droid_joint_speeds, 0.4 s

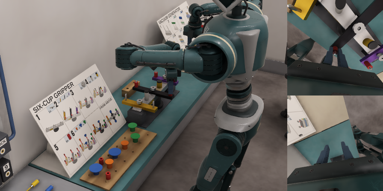R joints 67 87 -73 127 -95 86 -39, 326 -359 172, 0 -1 -100, -98 17 0, 39. L joints 86 15 -105 118 -101 78 -46, 295 0 110, -1 0 -100, 49 -87 0, 16. Torso joints 488. Base. Camera -351 1486 1027, 40 -76 -50, -88 -47 0

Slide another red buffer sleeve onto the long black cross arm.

[0.00, 0.00, 0.00, 0.00, 0.00, 0.00, 0.00, 0.65, 0.00, 0.00, 0.00, 0.00, 0.00, 0.00, 0.00, 0.75, 0.000, 0.000, 0.000, 0.000]
